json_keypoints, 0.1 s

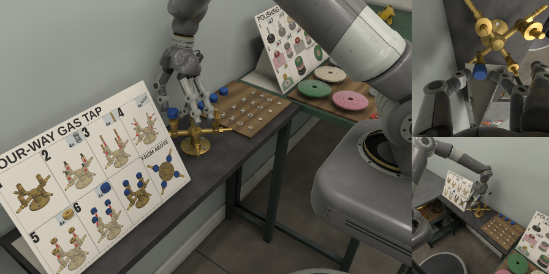R 632 21 147, -2 30 -95, -100 -1 2, 39, tips 0 -32 176, 30 111 168, 0 30 178, -30 111 168. Base. Camera 8 666 727, 49 -62 -61, -79 -62 0
{"arm": {"points": [635.2, -14.8, 261.1, 661.6, 21.6, 146.1, 603.0, 20.8, 147.3], "thumb": [0.0, -32.3, 176.2], "index": [30.3, 110.6, 167.8], "middle": [0.0, 29.5, 178.1], "ring": [-30.3, 110.8, 167.5]}, "base": [0.0, 0.0, 0.000]}

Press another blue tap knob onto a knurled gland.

{"arm": {"points": [635.2, -14.9, 261.0, 661.6, 21.5, 146.0, 603.0, 20.8, 147.2], "thumb": [0.0, -32.7, 176.1], "index": [30.3, 123.6, 157.8], "middle": [0.0, 29.7, 178.1], "ring": [-30.3, 122.8, 158.5]}}
